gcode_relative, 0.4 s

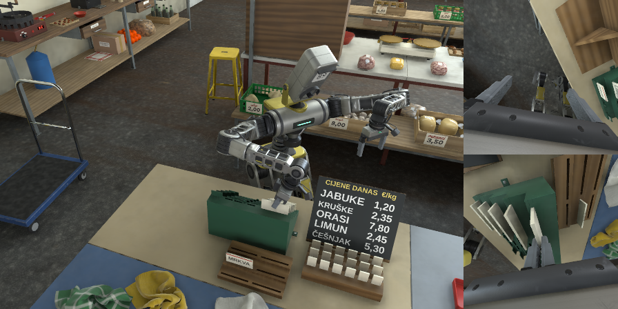R 413 -329 235, -25 -24 -94, 69 -73 1, 5. L 358 187 297, 0 0 -100, 0 -100 0, 110. Base. Camera 1273 -933 1235, -73 35 -59, 44 90 0

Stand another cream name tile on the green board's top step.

T1 G91 G1 X-0.1 Y0.0 Z-3.1 A0.0 B-0.2 C0.1 S23.9
